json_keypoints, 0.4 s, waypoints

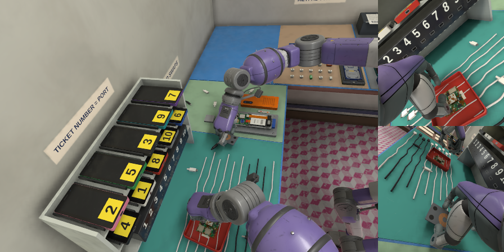R 605 -60 37, 1 1 -100, 32 95 1, 23, tips 17 20 107, 17 73 108, 6 45 64, -10 43 57. L 619 244 62, 0 0 -100, -98 22 0, 12, tips 18 -28 107, 18 -66 108, 6 -44 74, -10 -40 66. Base. Camera 500 504 719, 28 -64 -71, -96 -25 -15
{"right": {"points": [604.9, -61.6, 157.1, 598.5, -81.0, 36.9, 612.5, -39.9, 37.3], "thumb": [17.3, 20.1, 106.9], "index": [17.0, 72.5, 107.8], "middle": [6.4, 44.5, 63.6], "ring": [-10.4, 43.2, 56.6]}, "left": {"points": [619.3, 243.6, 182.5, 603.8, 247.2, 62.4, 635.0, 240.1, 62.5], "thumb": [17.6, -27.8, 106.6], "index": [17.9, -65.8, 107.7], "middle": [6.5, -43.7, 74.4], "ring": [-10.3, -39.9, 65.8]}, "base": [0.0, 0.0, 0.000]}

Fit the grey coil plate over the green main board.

{"right": {"points": [595.0, -104.8, 170.5, 585.8, -113.5, 50.4, 605.5, -93.4, 50.7], "thumb": [17.4, 29.3, 104.6], "index": [18.6, 63.0, 104.6], "middle": [6.4, 44.6, 63.5], "ring": [-10.3, 43.3, 56.5]}, "left": {"points": [619.2, 243.4, 182.4, 603.7, 247.0, 62.4, 635.0, 239.9, 62.4], "thumb": [17.6, -27.3, 106.5], "middle": [6.5, -43.8, 74.6], "ring": [-10.3, -39.9, 65.9]}, "base": [0.0, 0.1, 0.000]}
